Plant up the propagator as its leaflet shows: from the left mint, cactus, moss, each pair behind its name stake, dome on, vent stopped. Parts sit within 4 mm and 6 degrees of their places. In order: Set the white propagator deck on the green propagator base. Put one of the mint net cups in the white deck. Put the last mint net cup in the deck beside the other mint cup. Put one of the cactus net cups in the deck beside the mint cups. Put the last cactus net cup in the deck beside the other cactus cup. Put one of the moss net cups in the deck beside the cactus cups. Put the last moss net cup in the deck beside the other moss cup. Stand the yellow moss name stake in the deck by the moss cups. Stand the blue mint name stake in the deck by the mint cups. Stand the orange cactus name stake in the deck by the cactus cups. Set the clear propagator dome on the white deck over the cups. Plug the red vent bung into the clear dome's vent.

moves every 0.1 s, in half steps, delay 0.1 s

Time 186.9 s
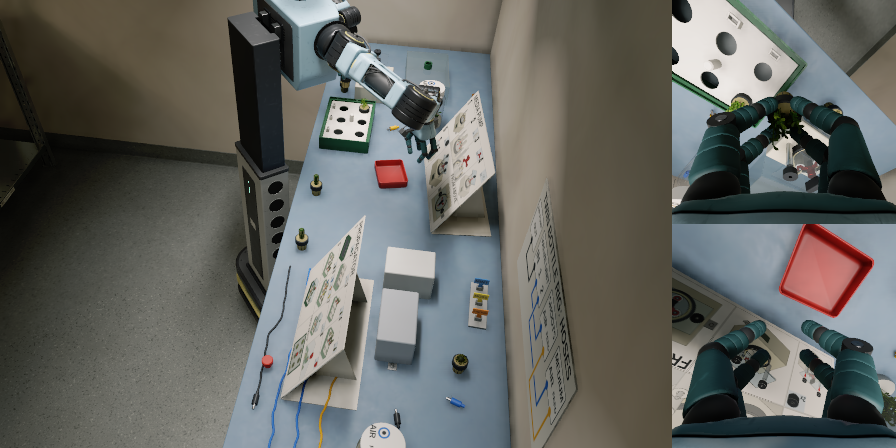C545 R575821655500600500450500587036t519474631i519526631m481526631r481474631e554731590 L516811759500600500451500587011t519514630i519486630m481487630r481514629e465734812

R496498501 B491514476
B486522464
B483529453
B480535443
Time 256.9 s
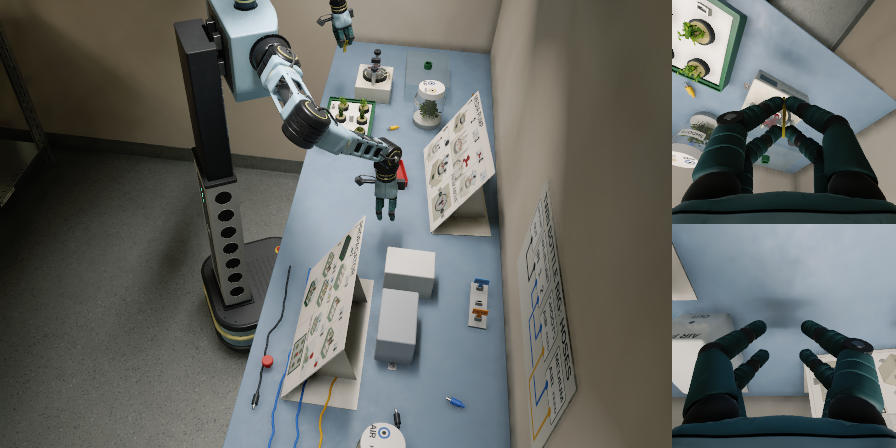C545 R545820586509600499516500599035t519474631i519526631m481526631r481474631e487721555 L516796789517598506464501593000t519508631i519493631m481492631r481507631e433728799

R513508493500500503500 B540466500
B543463500
B542463500
B538467500
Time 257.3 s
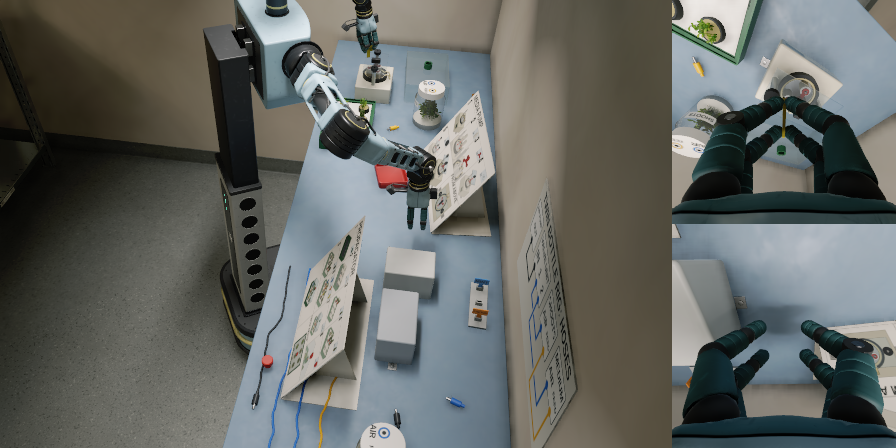C545 R570822577508600499516500599035t519474631i519526631m481526631r481474631e508721548 L540797780516598506464500593000t519508631i519493631m481492631r481507631e453728792

B531474500
B521482500
B509492500
hold
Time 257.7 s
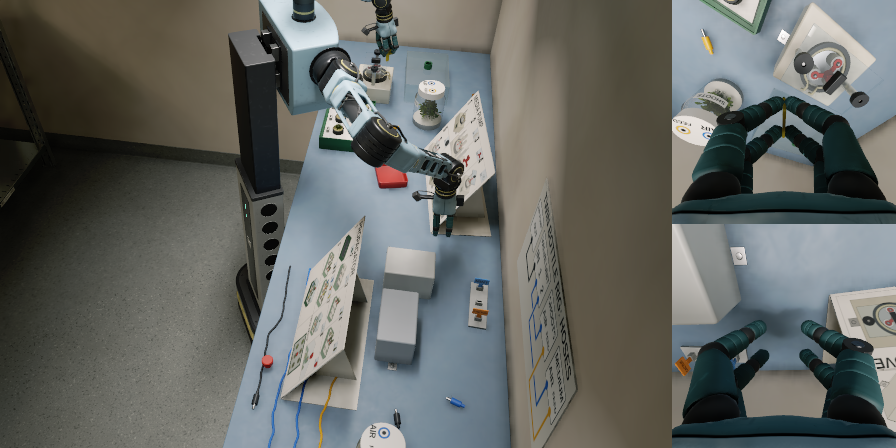C545 R585822572508600499516500599035t519474631i519526631m481526631r481474631e525720542 L555796775516598506464500593000t519508631i519493631m481492631r481507631e470728786

hold
hold
hold
R507504499
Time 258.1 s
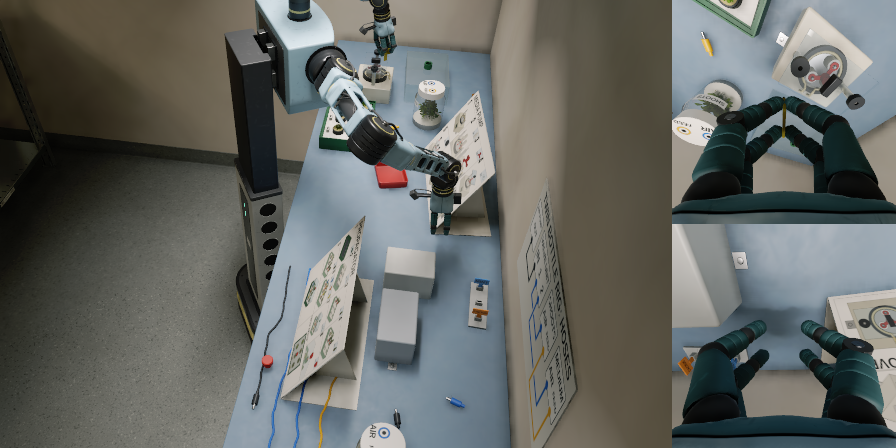C545 R583821572508600499516500599035t519474631i519526631m481526631r481474631e525721542 L553796775517598506464501593000t519508631i519493631m481492631r481507631e470728786

hold
hold
hold
hold
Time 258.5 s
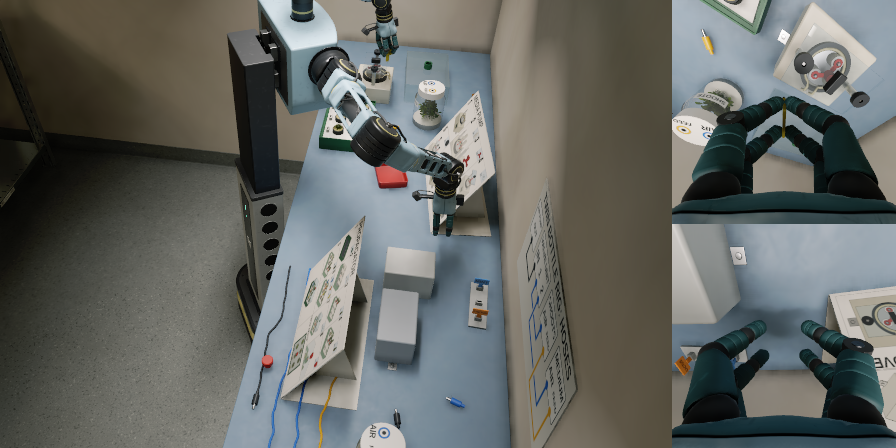C545 R584821572508600499516500599035t519474631i519526631m481526631r481474631e526721542 L554796775516598506464500593000t519508631i519493631m481492631r481507631e471728786

hold
hold
hold
hold
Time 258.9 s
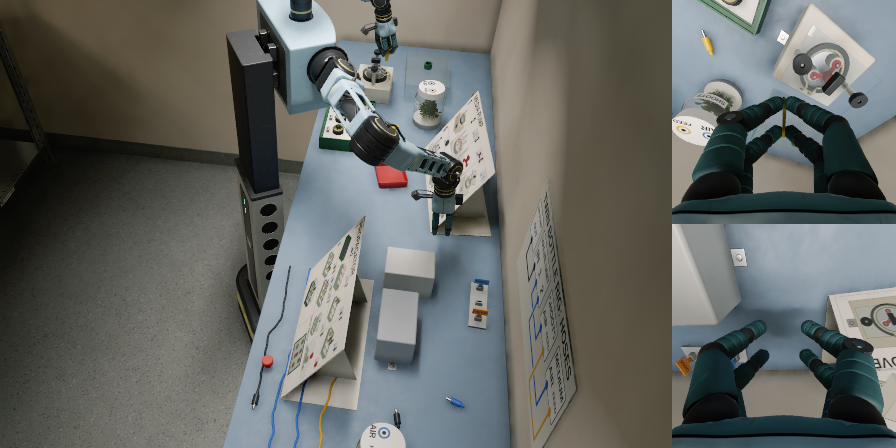C545 R584821572508600499516500599035t519474631i519526631m481526631r481474631e526721542 L554796775517598506464500593000t519508631i519493631m481492631r481507631e471728786

R509498483t500505500i500496500m500495500r500504500
R524498464500502500500
R545498439t500505500r500504500
R562498417500504500500t500501500i500499500m500499500r500501500
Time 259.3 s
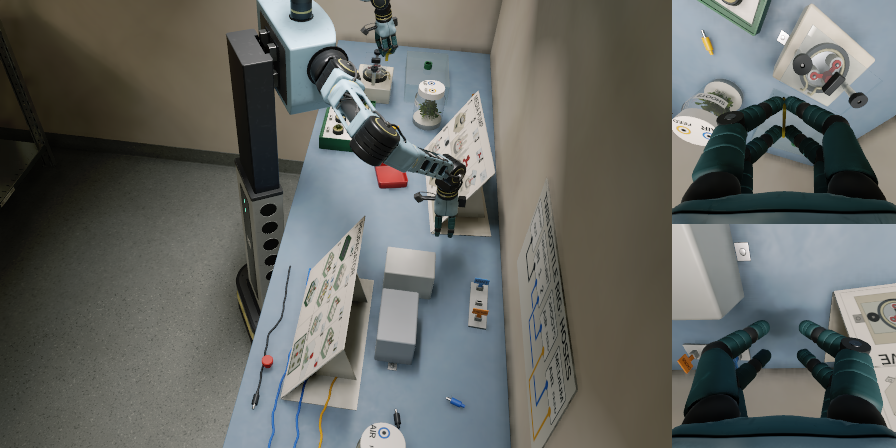C545 R586821569508600499516500599028t519478631i519523631m481522631r481477631e526721542 L554796775517598506464500593000t519508631i519493631m481492631r481507631e471728786

R574498404499504499500t500504499i500494499m500494499r500506499
R579496397499504499500t500501500i500498500m500499500r500502500
R580496392499504499500t500504499i500495499m500494499r500505499
R577498395500504497500t500499501i500501501m500501501r500499501
